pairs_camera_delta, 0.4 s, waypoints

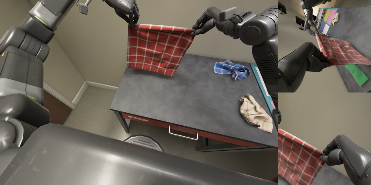R 233 -265 449, -38 5 92, 2 -100 6, 0, tips 14 37 125, 17 49 125, 4 50 127, -13 47 122, -28 49 109. L -32 -318 481, 31 12 94, -90 -26 33, 0, tips 11 -41 125, 22 -47 124, 4 -50 126, -13 -47 122, -27 -49 110. Base. Head 14 58. Camera 1409, 0 -52 -86

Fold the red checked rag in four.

R: position x=+12 y=-9 z=+44 rotation rx=-2.0 ry=+1.1 rz=+0.3 thumb thumb_x=+4 thumb_y=+24 thumb_z=-9 index index_x=+2 index_y=-12 index_z=-5 middle middle_x=+1 middle_y=-9 middle_z=-5 ring ring_x=+0 ring_y=+1 ring_z=+0 little little_x=+0 little_y=+1 little_z=+0 | L: position x=+11 y=-10 z=+44 rotation rx=-0.3 ry=-1.9 rz=+0.2 thumb thumb_x=+6 thumb_y=-24 thumb_z=-9 index index_x=-2 index_y=+11 index_z=-5 middle middle_x=+0 middle_y=+7 middle_z=-3 ring ring_x=+0 ring_y=+0 ring_z=+0 little little_x=+0 little_y=+0 little_z=+0 | base forward=+0 left=+0 turn_left=+0.0
